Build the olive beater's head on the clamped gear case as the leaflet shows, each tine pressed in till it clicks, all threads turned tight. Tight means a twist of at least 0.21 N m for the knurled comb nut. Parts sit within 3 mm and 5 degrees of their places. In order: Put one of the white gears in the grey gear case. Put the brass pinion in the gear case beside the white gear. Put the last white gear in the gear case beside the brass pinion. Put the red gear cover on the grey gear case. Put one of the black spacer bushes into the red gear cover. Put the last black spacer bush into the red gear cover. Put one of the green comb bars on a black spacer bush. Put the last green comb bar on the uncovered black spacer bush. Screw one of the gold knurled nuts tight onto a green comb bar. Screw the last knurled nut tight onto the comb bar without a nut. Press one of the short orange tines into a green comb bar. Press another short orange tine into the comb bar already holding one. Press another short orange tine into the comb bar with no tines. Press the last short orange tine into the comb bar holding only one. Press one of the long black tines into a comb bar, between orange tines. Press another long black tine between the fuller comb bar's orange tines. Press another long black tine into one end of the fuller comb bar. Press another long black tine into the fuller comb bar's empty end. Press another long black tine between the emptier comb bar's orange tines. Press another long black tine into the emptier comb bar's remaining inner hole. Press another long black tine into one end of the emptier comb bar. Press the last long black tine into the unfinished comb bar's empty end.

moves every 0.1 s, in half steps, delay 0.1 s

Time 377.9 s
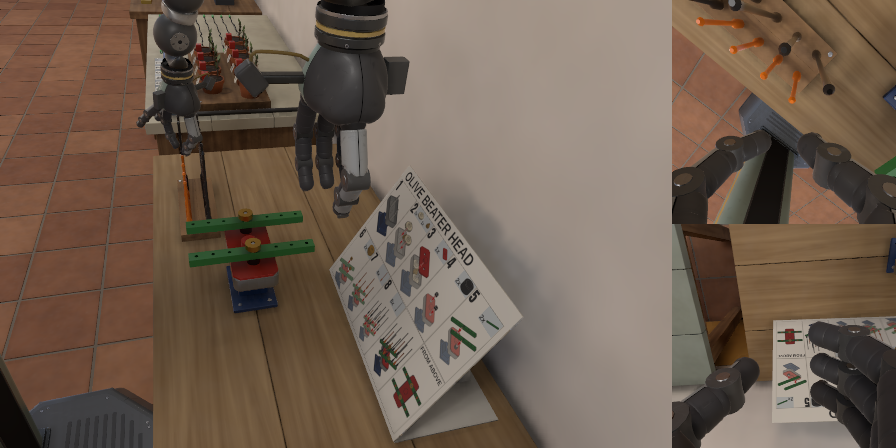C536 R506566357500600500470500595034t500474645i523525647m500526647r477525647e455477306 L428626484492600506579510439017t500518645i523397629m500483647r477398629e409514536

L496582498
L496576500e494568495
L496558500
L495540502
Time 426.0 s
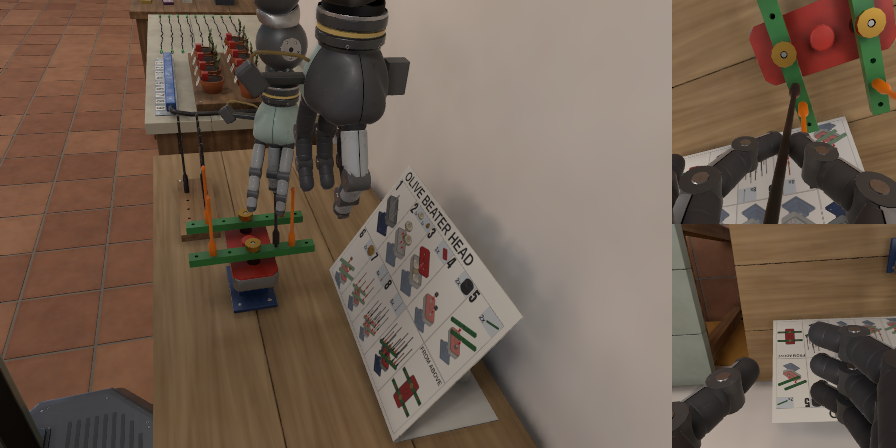C536 R506566357500600500470500595034t500474645i523525647m500526647r477525647e455477306 L484612431499600493514508599000t500511645i523419644m500493647r477423645e441511490

hold
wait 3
L495498502
hold
hold
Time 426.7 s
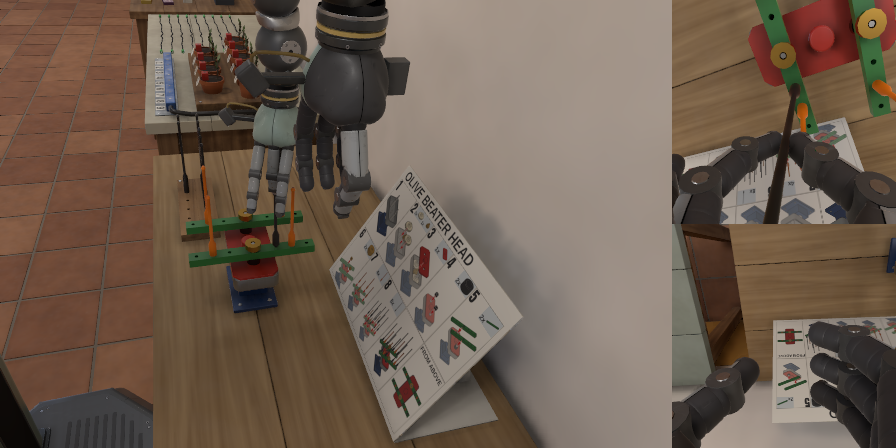C536 R506566357500600500470500595034t500474645i523525647m500526647r477525647e455477306 L484612432499600492514508599000t500511645i523419644m500493647r477423645e441511490

hold
Lt500496499m500506498
L497500501t500500499m500501500
L497502501t500501500m500499500
L497506503
L496512505505500498500t500501500m500499499
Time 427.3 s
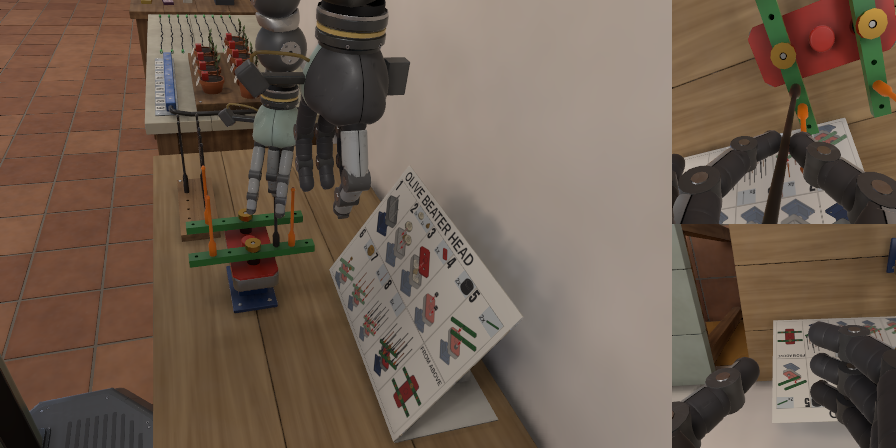C536 R506566357500600500470500595034t500474645i523525647m500526647r477525647e455477306 L484613432499600492514508599003t500512645i523419644m500491647r477423645e441512490

L495518506512500497500t500501500
L496520505512500497500t500505500i500496498m500494500r500495498
L497518503507500499500t500508500i500488493m500491500r500486492
L497516503t500506500i500484490r500483490
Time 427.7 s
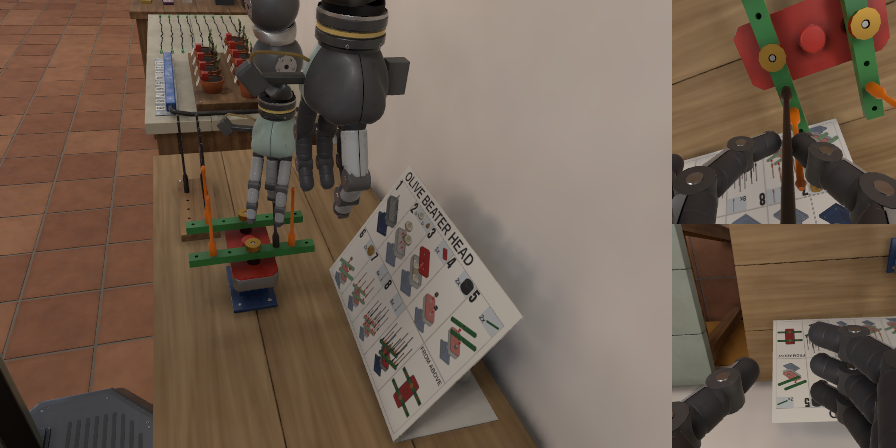C536 R506566357500600500470500595034t500474645i523525647m500526647r477525647e455477306 L483617432500600499514501599007t500514645i523417643m500489647r477421645e442513486

L497516503501500498500i500486490r500482488
L497518503t500501500i500491493m500498500
L495518502i500493494r500491493
L495520502i500493494
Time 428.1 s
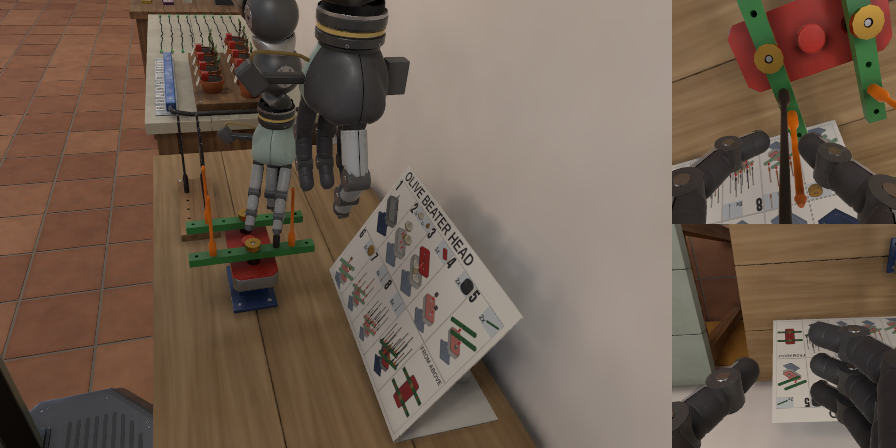C536 R506566357500600500470500595034t500474645i523525647m500526647r477525647e455477306 L484620433501600500513500599018t500519645i523403634m500483647r477402633e442515485

L497524503i500496496
L497524503i500497497
Lr500499499
hold
